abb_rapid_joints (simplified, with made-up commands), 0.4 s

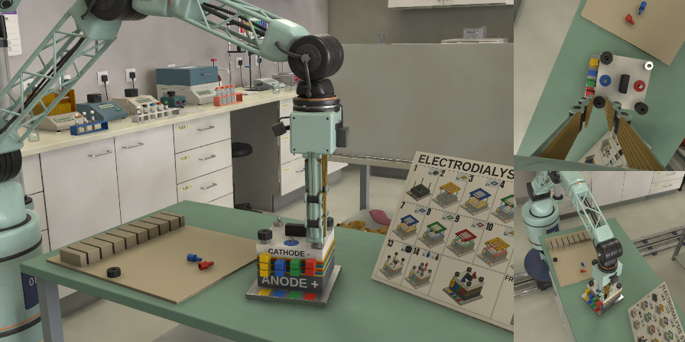R joints 19 47 65 0 68 168, 937 -306 997, 0 0 -100, 12 99 0, 30. Torso joints 36. Base. Camera 1005 -1465 1397, -15 96 -23, 99 15 -3
MoveAbsJ [18.6,47.1,65.4,0.0,67.7,168.3], v10, fine, tool0;
g_MoveTo 29.5;
Set_torso [36.1];
Set_base [0.0,0.0,0.0];

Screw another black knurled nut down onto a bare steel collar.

MoveAbsJ [18.6,47.1,65.4,-0.1,67.7,141.6], v10, fine, tool0;
g_MoveTo 41.3;
Set_base [0.1,0.1,0.0];
